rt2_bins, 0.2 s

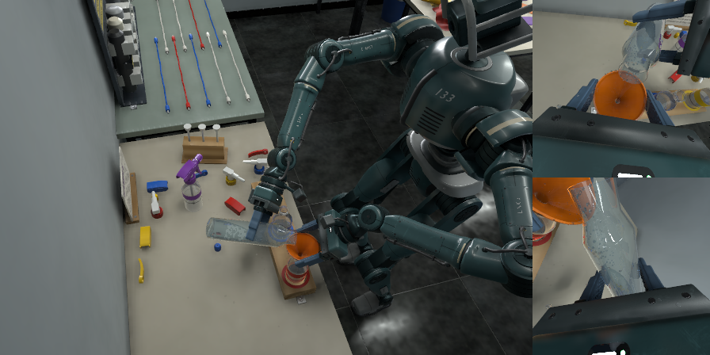R 630 177 199, 52 68 -52, 41 34 85, 55. L 526 231 187, 72 -20 -67, -28 -96 -1, 79. Base. Camera 785 681 1087, -21 -60 -78, -96 28 4

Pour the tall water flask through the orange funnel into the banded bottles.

0 128 128 128 128 128 128 140 128 128 128 128 128 128 85 128 128 128
